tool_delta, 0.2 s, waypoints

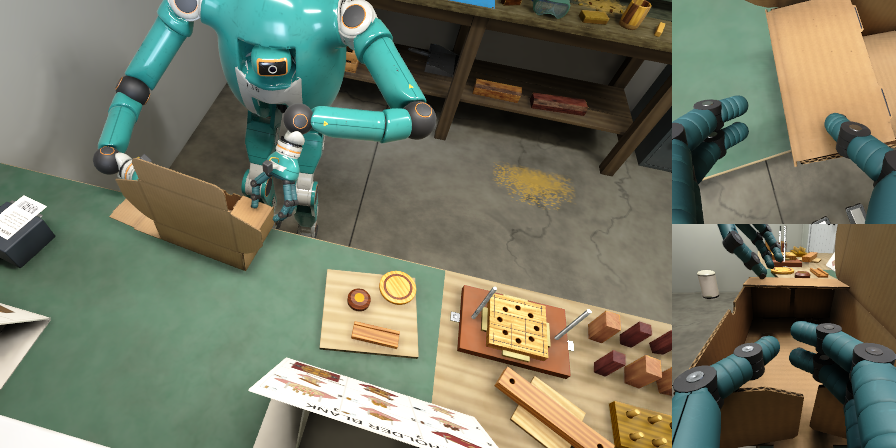R -319 880 727, 92 14 -36, -35 -9 -93, 7, tips 0 -12 145, 12 13 146, -12 11 146. L -109 856 679, -30 78 -55, -83 7 55, 59, tips 0 41 146, 12 -35 146, -12 -36 147. Base. Camera 962, 6 80 60, 100 -7 0

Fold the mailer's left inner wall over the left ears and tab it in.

R484498501500501499503t500498501i500500500m500501501 L497500508499491500491t500495500i500505500m500505500 B500500500
